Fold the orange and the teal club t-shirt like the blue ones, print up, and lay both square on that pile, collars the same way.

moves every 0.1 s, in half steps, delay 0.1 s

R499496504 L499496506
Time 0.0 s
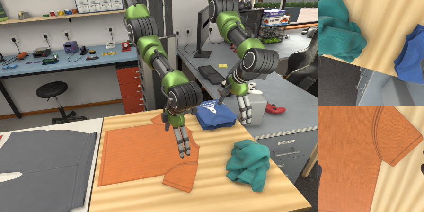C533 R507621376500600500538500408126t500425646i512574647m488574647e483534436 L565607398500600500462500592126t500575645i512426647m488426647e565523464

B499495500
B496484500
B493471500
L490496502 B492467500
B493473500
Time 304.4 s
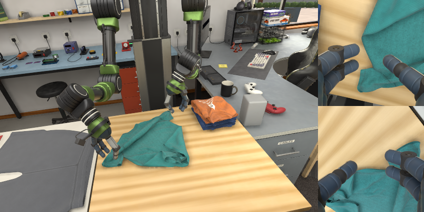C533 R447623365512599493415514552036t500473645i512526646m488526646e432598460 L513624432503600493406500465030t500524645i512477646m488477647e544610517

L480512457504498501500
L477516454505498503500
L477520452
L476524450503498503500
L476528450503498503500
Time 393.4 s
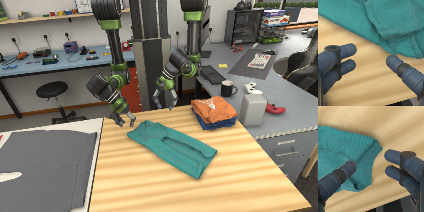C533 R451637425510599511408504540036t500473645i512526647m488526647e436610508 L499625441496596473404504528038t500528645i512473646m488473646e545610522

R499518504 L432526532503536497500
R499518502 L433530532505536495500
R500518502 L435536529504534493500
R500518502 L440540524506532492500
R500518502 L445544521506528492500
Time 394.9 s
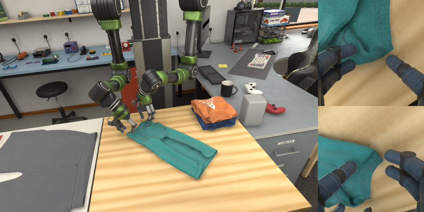C533 R451647426510599511409505540036t500473645i512526647m488526647e436610511 L472647448498599483428510569038t500528645i512473646m488473646e537609513

hold
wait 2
R503506503 L500504502
R503512503 L500510502
R503520505 L498520500
R503524505 L498524500
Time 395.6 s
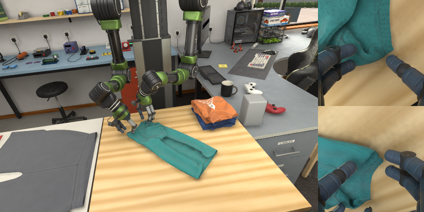C533 R451648426510599511409505540036t500473645i512526647m488526647e436610512 L472648448498599483428510569038t500528645i512473646m488473646e537609513

R505524505 L498524500
R505522503 L500520500
hold
hold
R500504502
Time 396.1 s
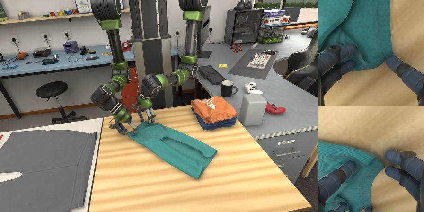C533 R451652427510599511409505540036t500473645i512526646m488526647e436610513 L472652448498599483428510569038t500528645i512473646m488473646e537609513

R500504502500500498500 L500502500
Ri500501500
hold
hold
R504502499500500498500t500505500i500497501m500495500 L503502497498500499500t500496500i500504500m500504500
R508502498 L507502494
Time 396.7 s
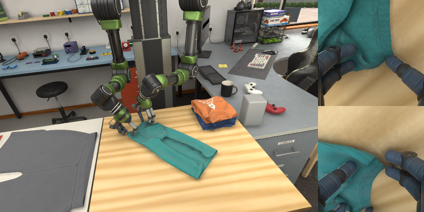C533 R451652427510599510409505540036t500473645i512526646m488526647e436610513 L472652448498599483428510569038t500528645i512473646m488473646e537609513

R512502497499500496500t500505500m500495500 L510502491495500497500i500504500m500504500
R516504496499500494500t500505500i500495500m500495500 L510500491t500496500i500504500m500504500
R516504496t500505500m500495500 L512500491495500495500t500496500i500504500m500504500
R516504496499500494500t500505500i500495500m500495500 L512500491i500504500m500504500
R515504494499502494500t500505500m500495500 L512500491497498495500t500496500i500504500m500504500
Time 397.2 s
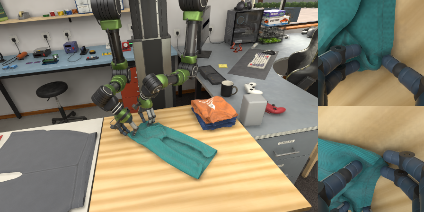C533 R453652426512599510409507541023t500481645i512523646m488518647e436610513 L474652446499598481428513569025t500522645i512480646m488479646e537609513

R514504497499502494500t500505500i500496500m500495500 L510500491497498497500i500504500m500504500
R510504498t500505500i500496501m500495500 Lt500496501i500504501m500504501
R506504501499500496500t500505500m500495500 Lt500496501i500504501m500504501
Rt500505500i500496501m500495500 Lt500496500i500504500m500504500
Rt500505500i500496500m500494500 Lt500495500i500506500m500506500
